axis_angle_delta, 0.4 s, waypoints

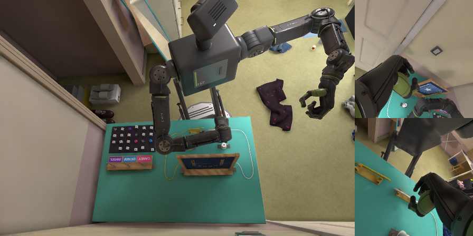R 236 -2 41, 0 0 -100, -95 30 0, 5, tips 17 32 107, 18 61 108, 6 44 74, -10 40 66, -21 39 60. L 426 232 468, 2 -95 -30, -97 -9 22, 5, tips 18 -32 106, 18 -62 107, 6 -43 75, -10 -40 66, -21 -39 60. Base. Camera 632 -210 1206, -42 0 -91, 30 94 -14

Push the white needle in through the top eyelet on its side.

right position: 0.1 0.4 -3.4; rotation: 0.96 0.29 -0.01 0.5; gripper: 0.5; thumb: 0.0 0.0 0.0; index: 0.0 0.0 0.0; middle: 0.0 0.0 -0.1; ring: 0.0 0.0 0.0; little: 0.0 0.0 0.0
left position: 0.0 0.0 0.0; gripper: 0.6; thumb: 0.0 0.1 0.0; index: 0.0 -0.1 0.0; middle: 0.0 0.0 0.0; ring: 0.0 0.0 -0.1; little: 0.0 0.0 0.1
